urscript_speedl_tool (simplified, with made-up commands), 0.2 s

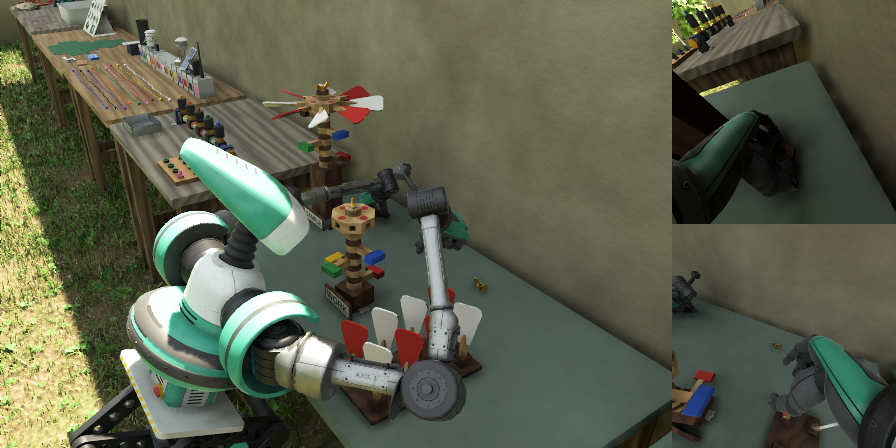R 191 646 1074, -22 91 36, 85 0 53, 32, tips 15 14 124, 14 79 125, 7 43 75, -10 40 66, -21 39 60. L 112 892 1678, 21 95 23, 69 2 -72, 17, tips 17 -24 106, 17 -68 108, 6 -44 64, -10 -41 57, -22 -41 52. Base. Camera 1629, -1 48 88, 100 3 0

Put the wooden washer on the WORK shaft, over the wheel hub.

right: speedl(in_tool([0.000, 0.000, 0.000, 0.00, 0.00, 0.00]), a=5)
right: rq_move(171)
right: set_thumb([0.000, 0.000, 0.000])
right: set_index([0.000, 0.000, 0.000])
right: set_middle([0.000, 0.000, 0.000])
right: set_ring([0.000, 0.000, 0.000])
right: set_little([0.000, 0.000, 0.000])
left: speedl(in_tool([-0.011, 0.045, -0.062, -0.07, 0.00, 0.03]), a=5)
left: rq_move(248)
left: set_thumb([0.000, 0.000, 0.000])
left: set_index([0.000, 0.000, 0.000])
left: set_middle([0.000, -0.005, -0.002])
left: set_ring([0.000, 0.000, 0.000])
left: set_little([0.000, 0.000, 0.000])
set_base([0.000, 0.000, 0.00])
